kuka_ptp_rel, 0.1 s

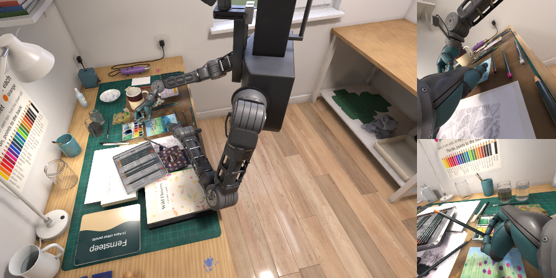R joints 43 24 -52 73 82 -44 14, 611 0 799, -26 66 -70, 94 35 -1, 0, tips 18 37 105, 19 54 108, 6 45 62, -10 44 56. L joints 8 29 -48 114 14 -46 14, 425 -4 726, 19 -18 -97, -70 66 -26, 21, tips 55 -104 75, 24 -133 108, 4 -146 109, -15 -135 107. Torso joints 370. Base. Camera 23 804 1678, 18 -64 -75, -98 -22 -5

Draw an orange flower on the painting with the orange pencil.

R: PTP_REL {A1 -1.81, A2 1.64, A3 -0.10, A4 2.95, A5 -0.95, A6 0.85, A7 1.20}
L: GRIP(5.4)
